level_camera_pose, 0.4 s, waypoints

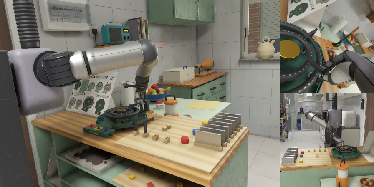R -34 292 1145, -10 99 3, -6 -3 100, 1, tips 12 32 105, 20 45 106, 5 46 105, -8 36 47. Base. Camera 390, -2 20 98, 100 8 0
R492573536490599503494497600001t500500500i500500500m500500500r500500500 B500500500

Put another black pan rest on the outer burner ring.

R492572536490599503494497600005t500497500i500503500m500502500
